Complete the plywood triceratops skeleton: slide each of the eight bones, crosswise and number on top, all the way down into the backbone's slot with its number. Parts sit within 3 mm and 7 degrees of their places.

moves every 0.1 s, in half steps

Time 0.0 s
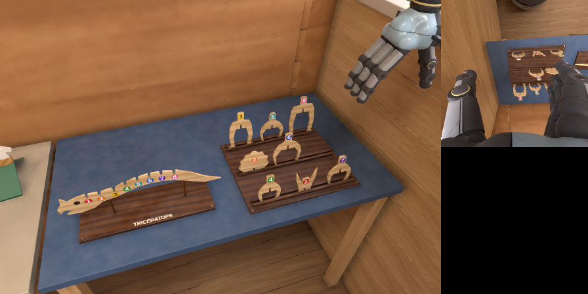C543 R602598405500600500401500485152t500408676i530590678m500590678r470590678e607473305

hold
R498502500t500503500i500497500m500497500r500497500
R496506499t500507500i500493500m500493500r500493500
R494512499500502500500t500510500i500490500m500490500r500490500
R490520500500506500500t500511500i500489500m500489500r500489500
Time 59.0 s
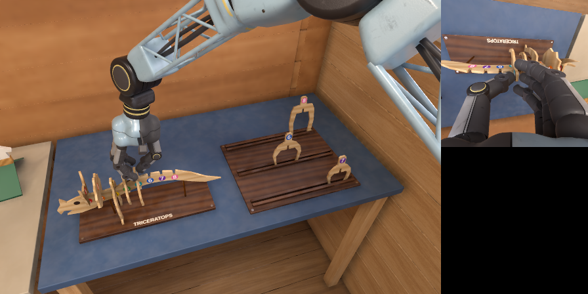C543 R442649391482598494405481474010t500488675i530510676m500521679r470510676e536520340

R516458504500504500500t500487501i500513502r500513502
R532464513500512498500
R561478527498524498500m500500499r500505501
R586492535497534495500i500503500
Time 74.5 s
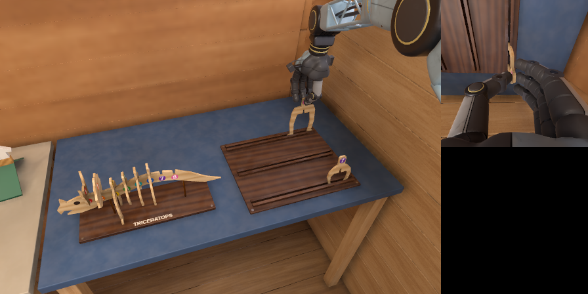C543 R577654477498600505474494596003t500484676i530509678m500511679r470509678e584543365

Rt500513495i500496498m500492497r500496498
Rt500511495
Ri500497499m500490496r500497499
R500496500t500509496m500489496
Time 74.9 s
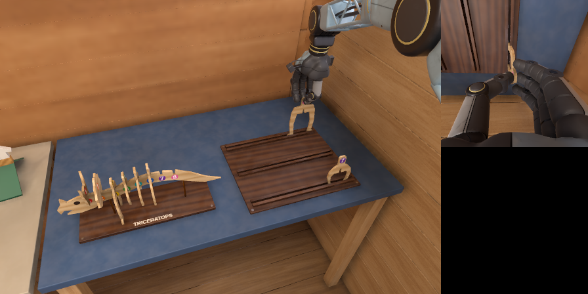C543 R577654477498600505474494596001t500488675i530505676m500512679r470506676e584543365

R500484500
R498468500500498500500
R481456489500492500500
R459452474500484502500
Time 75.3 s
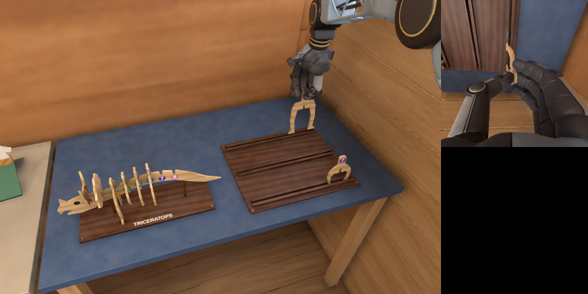C543 R575648476497600506470494595001t500488675i530504676m500512679r470505676e584540364

R432456453502472502500
R416464439502466502500
R409470432502462502500
R407470433499462504500
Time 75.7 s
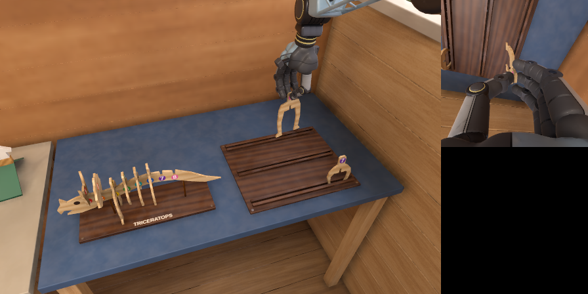C543 R558641463494600506448492585001t500488675i530504676m500512679r470505676e580524357

R407470433499462504500
R407470433499462504500m500488495
R407470431501462504500
R407470431501462504500
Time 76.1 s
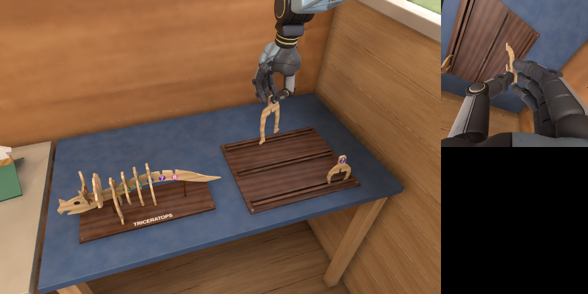C543 R538634450490599505427489568001t500488675i530504676m500512679r470505676e576513349

R407470433501462504500
R407470433500462502500
R407470433500462502500
R405470433499460504500e474472472
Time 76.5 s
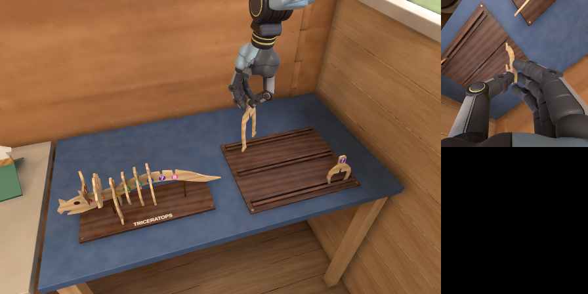C543 R521629437488599504413488549001t500488675i530504676m500512679r470505676e572505342

R407472433501460504500e478474474
R407474433501462504500e479478477
R407476433501462504500
R405478431499462504500
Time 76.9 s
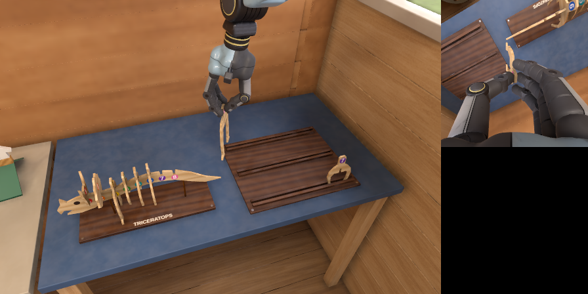C543 R502624424484599501404485523001t500488675i530504676m500512679r470505676e567500337

R403484431499460504500
R403490433501460504500
R405504431501462504500
R407516433502462502500
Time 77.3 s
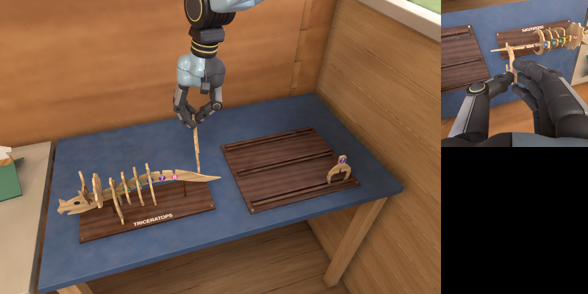C543 R480622407482598497402482492001t500488675i530504676m500512679r470505676e562499335

R416540439502466502500
R427562449501470504500t500508497m500487495
R454582467499482504500
R480584487500492502500
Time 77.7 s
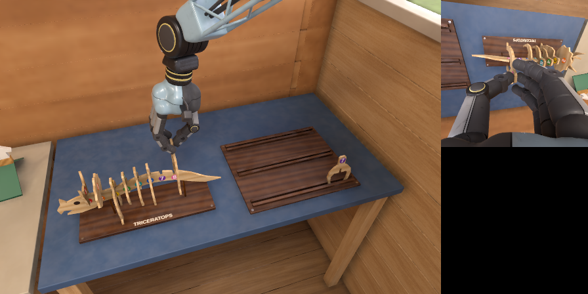C543 R467636399482598494405481474001t500488675i530504676m500512679r470505676e554505338

R496568497
R500544498
R500520498
hold
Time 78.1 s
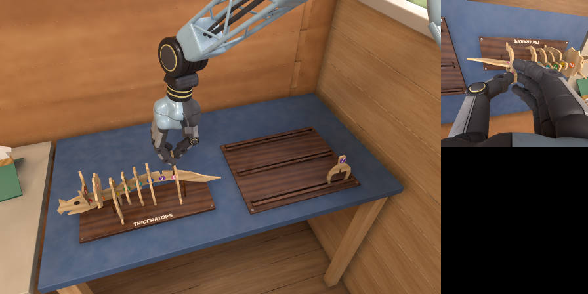C543 R467644398481598494405480474001t500488675i530504676m500512679r470505676e552510341

hold
R502498500500498500500
hold
R502500500500500500500
R500500500
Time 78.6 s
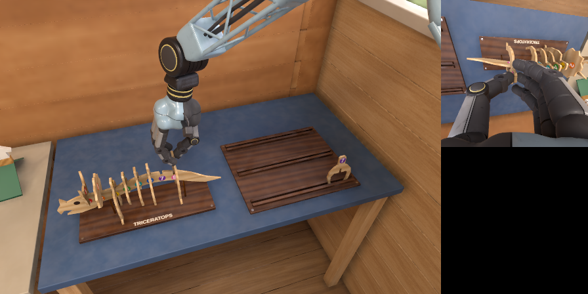C543 R467644398481598494406480474001t500488675i530504676m500512679r470505676e552510341

R498502500
R496506499500500502500
R496510499
R498510500m500486494r500499500
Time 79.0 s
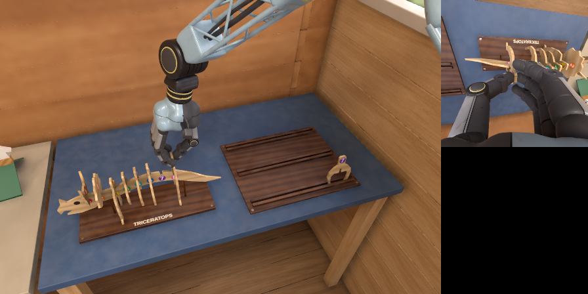C543 R466645398481598494406480474001t500488675i530504676m500512679r470505676e552511341

R500510500
R500512500
R502512500
R500512500
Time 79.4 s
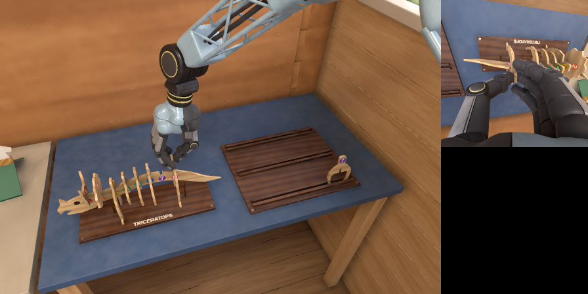C543 R466648398480598494406480474001t500488675i530504676m500512679r470504676e552512342

R500512500
R500512498
R502512498
R502510500
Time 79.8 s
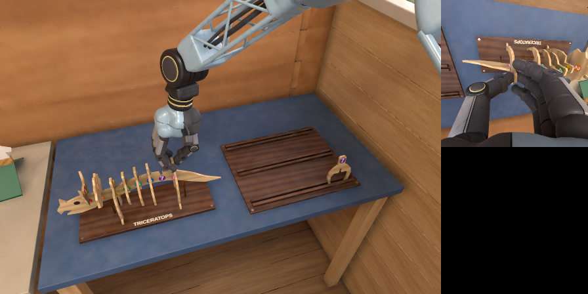C543 R466650398480598494406480474001t500488675i530504676m500512679r470504676e551513343

R500510500
R500512500
R500512500
hold
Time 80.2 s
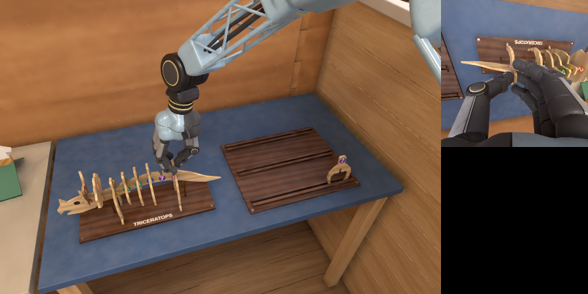C543 R466653398481598494406480474001t500488675i530504676m500512679r470504676e551515344

R500502500
hold
hold
R500500500t500506498m500488495
R500502500t500503499m500495498
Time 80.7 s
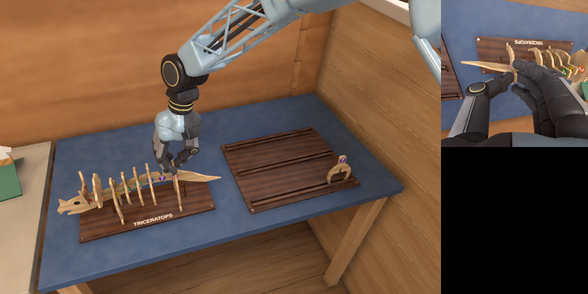C543 R466653398480598494406480474001t500488675i530504676m500512679r470504676e551515344

Rt500499500m500501500
Ri500501500r500501500
R500498500t500499500i500502500r500502500
R500494500t500499500m500500499
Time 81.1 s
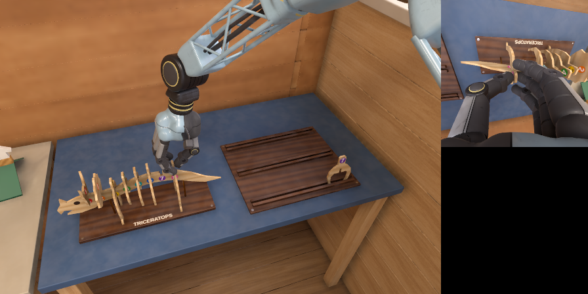C543 R466653398481598494406480474004t500487676i530505676m500514680r470505676e551515344

R500480500t500497499i500503500m500502499r500503500
R504466501t500493500i500508501m500507499r500508501
R514458502500504500500t500489500i500513501m500509499r500513501
R530460502500510498500t500489501i500515502m500509500r500515502
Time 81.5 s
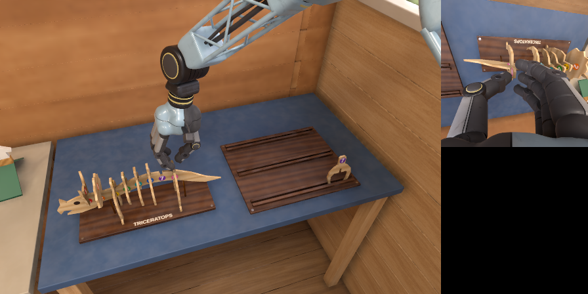C543 R467647398480598494406480474014t500481675i530512676m500519678r470512676e552512342

R560476507498522498500t500493501m500505500
R589490513499532496500t500497500r500507501
R611504517497538495500
R613506515497540495500
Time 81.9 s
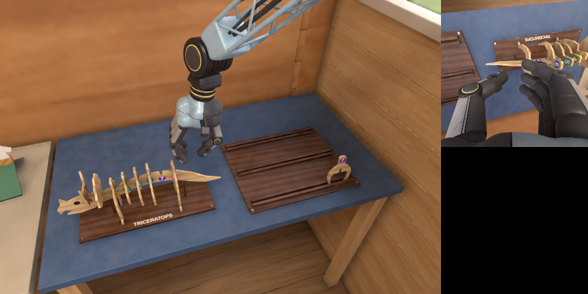C543 R483644401482598497402482494025t500475676i530522678m500524678r470523678e559504339

R613508515497540495500i500501500
R613508515497538495500
R613508515497538495500
R613510515497540493500
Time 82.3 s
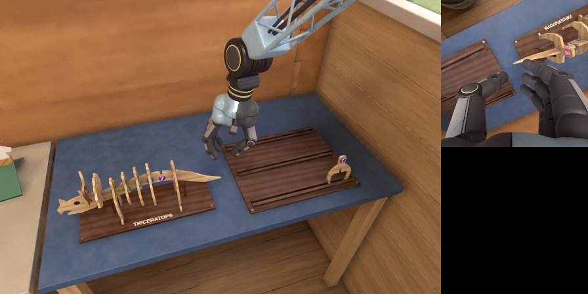C543 R506646404484599500404484522025t500475676i530523678m500524678r470523678e568499336

R613508515499540494500
R613508515497540495500
R615508515497540495500
R615510517497540493500
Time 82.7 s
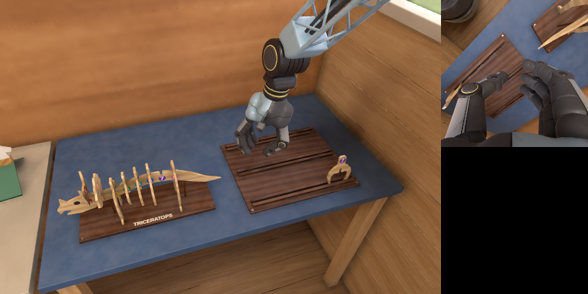C543 R530648407487599502414488549025t500475676i530523678m500524678r470523678e575495335

R611510517499538494500
R611510515497538493500
R613508515497540495500
R613508515499540496500
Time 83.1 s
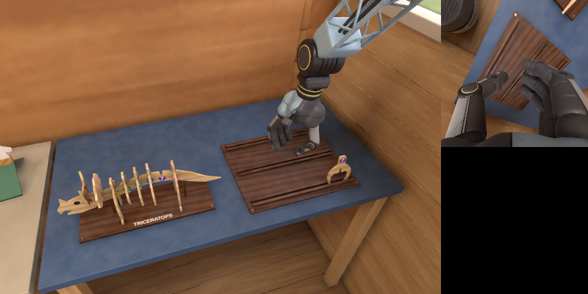C543 R553650410492600503430492571025t500475676i530523678m500524678r470523678e580495334

R613508515499540494500
R613508517497538493500
R613508517497538495500e517508509
R611510517499538496500e517510511
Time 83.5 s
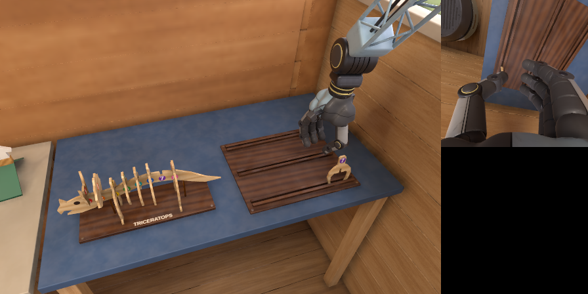C543 R576652414496600503453495588025t500475676i530523678m500524678r470523678e585495336

R599516511499536496500e516514515
R586522509499530496500e518518517
R556526504499518496500e512518516
R524524500500508498500
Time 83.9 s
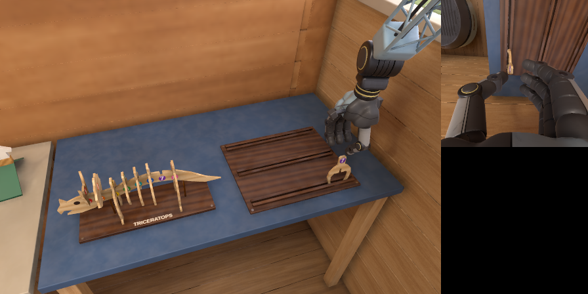C543 R594656415499600502472497596025t500475676i530523678m500524678r470523678e589499339

R502516498500502498500
hold
R500500500
hold
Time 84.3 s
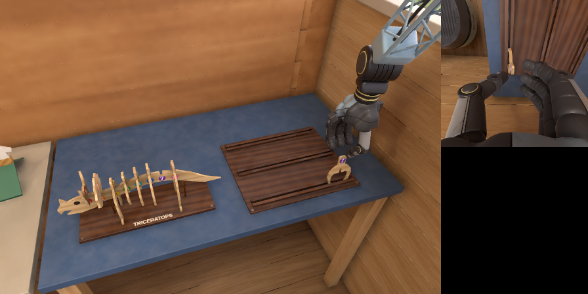C543 R594658415499600502473498596025t500475676i530523678m500524678r470523678e589500340

R500500500t500501500i500499500m500497499r500499500
R500510500502500500500t500504500i500495500m500494499r500496500
R501520496504500503500m500495500
R501532494506500503500t500504500i500495500m500496500r500496500
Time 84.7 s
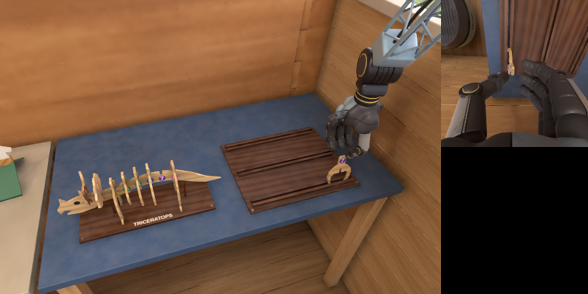C543 R594660415499600504473496596019t500477676i530520678m500519678r470521678e590500340

R501538492t500504500i500495500m500496500r500496500
R501534492t500504500i500495500m500495500r500496500
R501522494t500504500i500495500r500496500
R503508496t500504500i500495500m500496500r500496500
